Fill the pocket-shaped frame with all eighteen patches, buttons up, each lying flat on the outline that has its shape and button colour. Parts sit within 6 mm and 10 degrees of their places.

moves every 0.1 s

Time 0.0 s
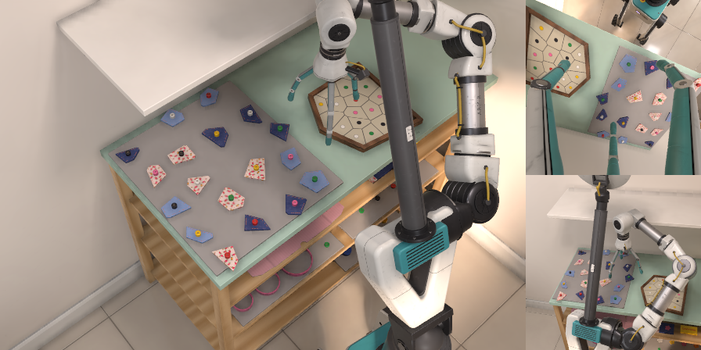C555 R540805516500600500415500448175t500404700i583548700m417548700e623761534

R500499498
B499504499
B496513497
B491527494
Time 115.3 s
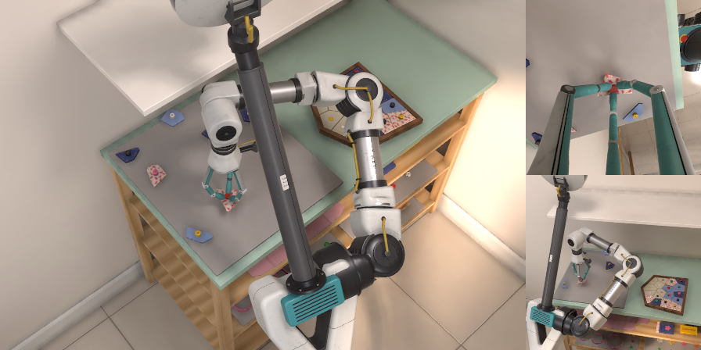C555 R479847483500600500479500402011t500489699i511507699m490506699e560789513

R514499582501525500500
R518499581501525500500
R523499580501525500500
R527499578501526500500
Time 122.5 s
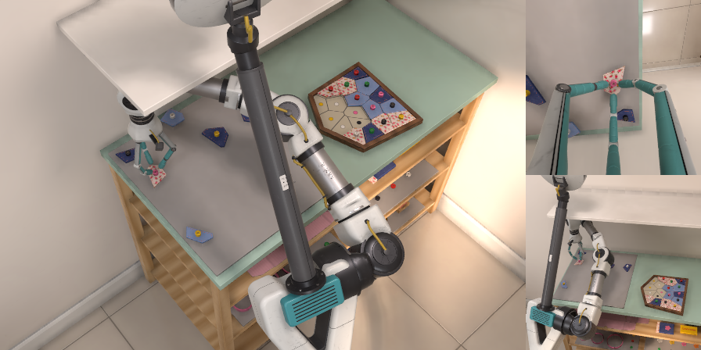C555 R428849505500600500400500494023t500482699i516509699m485509699e516793498

R501506496
R501511496
R501513497
R500513498
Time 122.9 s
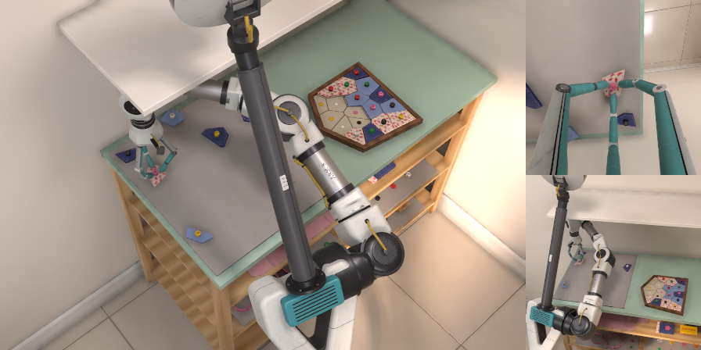C555 R428853504500600500400500494023t500482699i516509699m485509699e516794500

R500510499t500502500i498499500m502499500
R500506499t500504500i496498500m503498500
Rm503498500
R500501498t500504500i496498500m503498500
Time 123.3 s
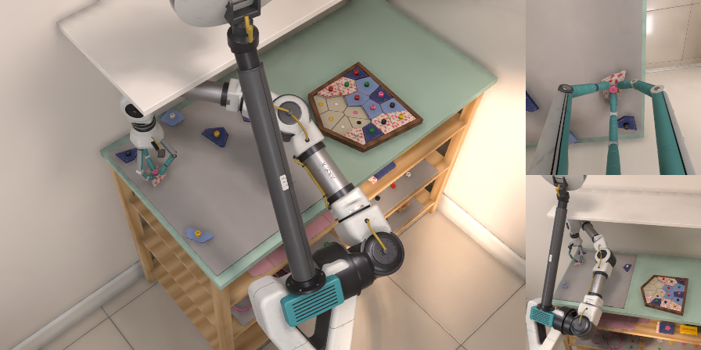C555 R428855504500600500400500494015t500487699i512507699m488507699e517796500

Rt500504500i496498500m503498500
Rt500504500m504498500
Rt500499500i500500501m499500500
Rt500503499i495497498m505497498
Rt500507497i492495496m509495496
Rm509495497
R500500499i493496497
hold
R500499499
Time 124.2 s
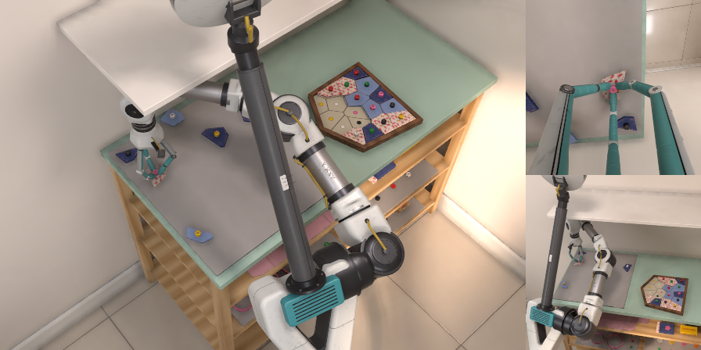C555 R428856504500600500400500494011t500489699i509506699m489506699e517796500

R500493499
R501487499
R508479502500499500500
R517476505500497500500
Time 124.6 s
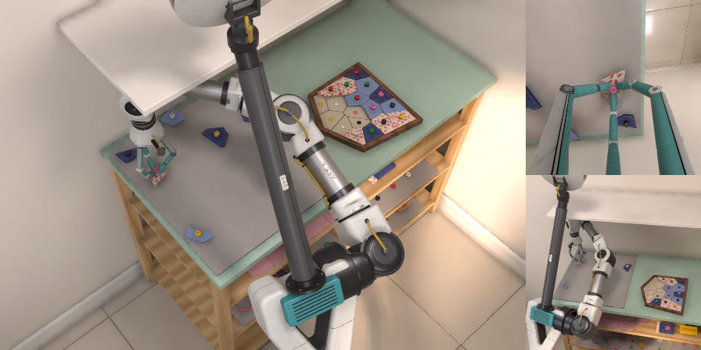C555 R428853504500600500400500494011t500489699i510506699m489507699e517794500

R532478512500494500500
R546484518500491500500e542490521
R560490524500488500500
R569494527500486500500
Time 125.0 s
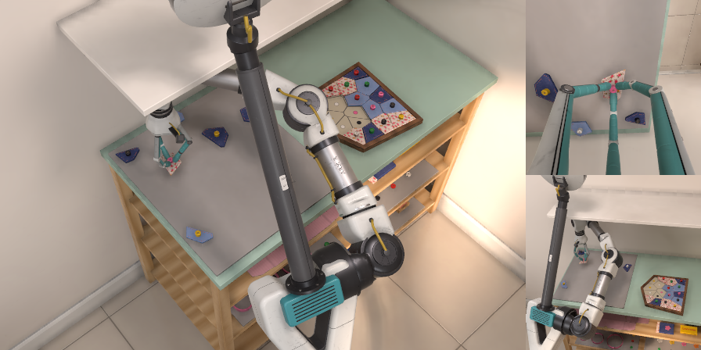C555 R441847510500600500401500485011t500489699i510506699m489507699e530790505

R575497529500485500500
R576499530500485499500
R577499530500485499500
R577499530500485499500
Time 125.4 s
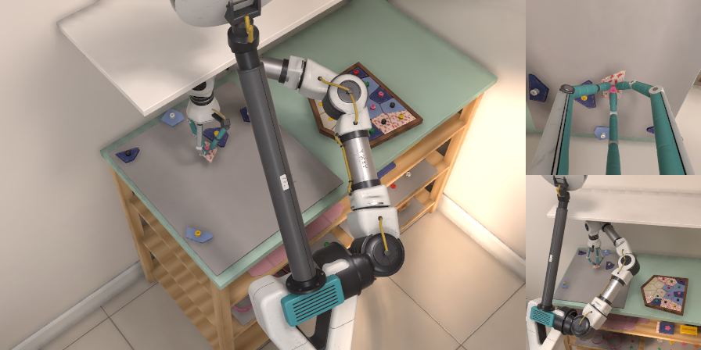C555 R466847520499600501405500469011t500489699i510506699m489507699e554791514

R577499530500484499500
R576499530500484499500
R576499530500485499500
R576499530500485499500e565514498
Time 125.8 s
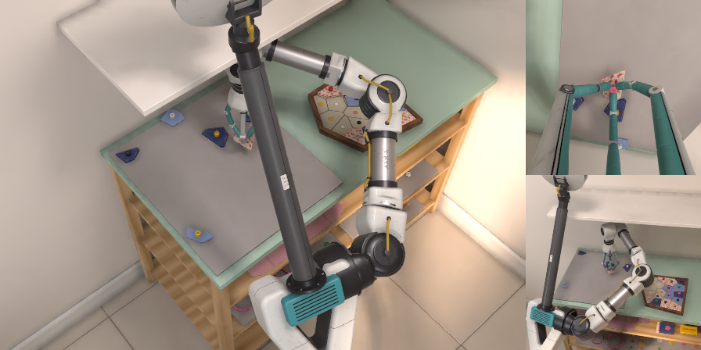C555 R491847530499600500412499452011t500489699i510506699m489507699e578796517

R577499530500485499500
R577498530500485499500
R576498530500485499500
R576499531500485499500
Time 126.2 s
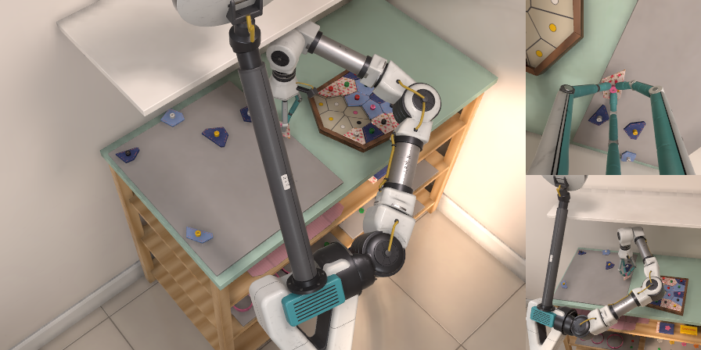C555 R517847540499600500422499438011t500489699i510506699m489507699e599800514

R576499530500484499500
R577499530500484499500e547518484
R577498530500484499500e543515482
R576498530501485499500e538513482
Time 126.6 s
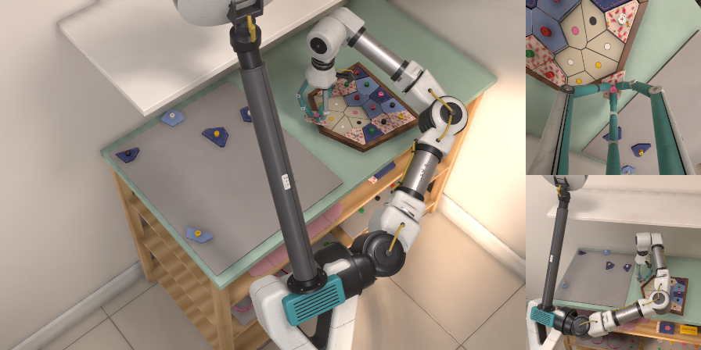C555 R542847550499600500434499425011t500489699i510506699m489507699e615806508

R570500527501486499500t500505499i493496498m508494497
R562503524501488499500
R548504519500490499500
R535505513500493499500
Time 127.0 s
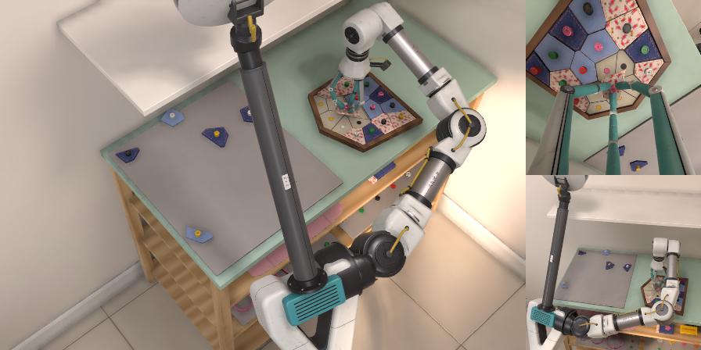C555 R564848558499600500445500416011t500488699i510505699m489506699e625810503

R520503507
R510501502501498499500
hold
R500498499
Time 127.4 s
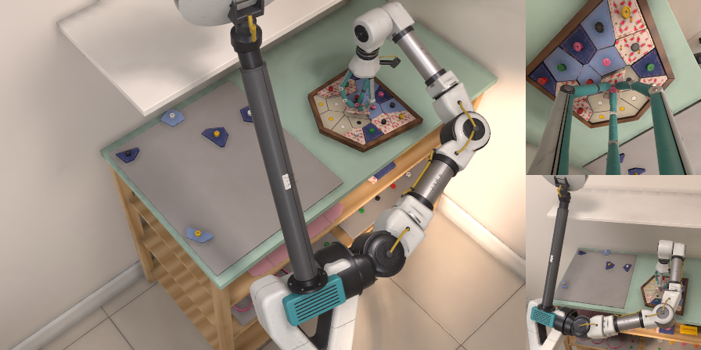C555 R569849560500600500449500414011t500488699i510505699m489506699e627812502

hold
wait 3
R498498498
hold
hold
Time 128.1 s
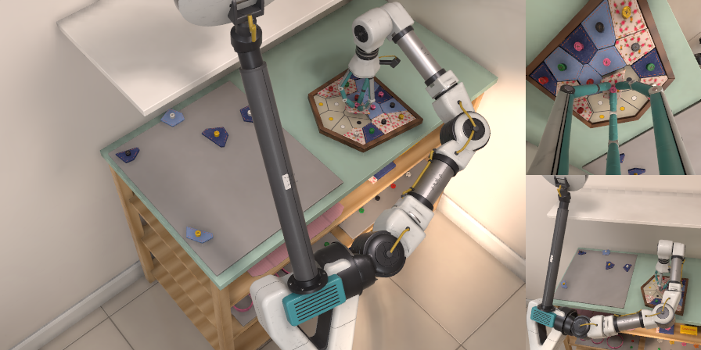C555 R569849560500600500449501414011t500488699i510505699m489506699e627811502

hold
hold
R500504498500502500500
R500509498500503500500
R500512498
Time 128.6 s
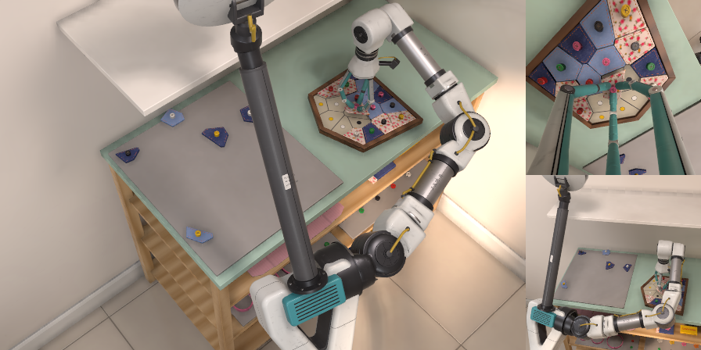C555 R569850560500600500447500415011t500488699i510505699m489506699e627812502

R500511499
R501508500
R501506501
R501504501
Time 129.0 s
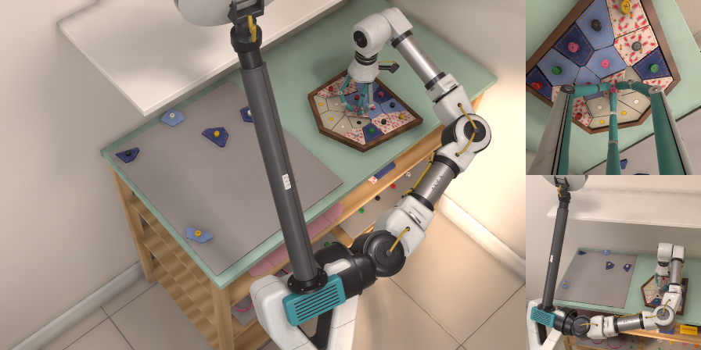C555 R569854561500600500446500416011t500488699i510505699m489506699e628814501

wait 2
R500499499t500505498i495497498m506496498
Rt500502499i498499499m502499499
R500498499t500499500i501500500m499500500
R500497499t500498500i501501500m499501500
